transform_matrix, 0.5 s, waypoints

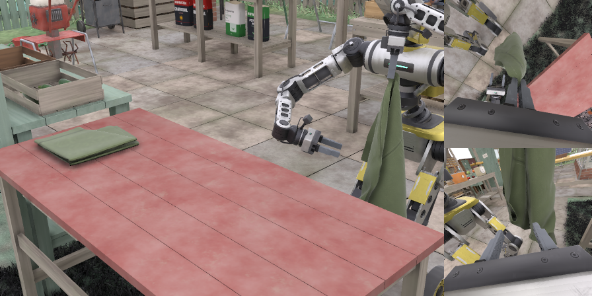R 363 -58 808, -49 83 -27, 86 51 0, 60. L 338 111 1111, 14 0 -99, 87 48 12, 5. Base. Camera 1834 1009 1609, -60 -69 -40, -74 67 -3
right matrix: -0.139 0.860 -0.490 0.363 0.232 0.510 0.828 -0.058 0.963 0.002 -0.271 0.808; gripper: 0.060
left matrix: -0.476 0.868 0.137 0.338 0.877 0.481 -0.001 0.111 -0.067 0.120 -0.991 1.111; gripper: 0.005
base: 0.000 0.000 0.000

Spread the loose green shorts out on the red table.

right matrix: -0.140 0.860 -0.490 0.352 0.232 0.510 0.828 -0.041 0.963 0.002 -0.271 0.803; gripper: 0.057
left matrix: -0.475 0.869 0.138 0.338 0.878 0.479 0.000 0.111 -0.066 0.121 -0.990 1.112; gripper: 0.000
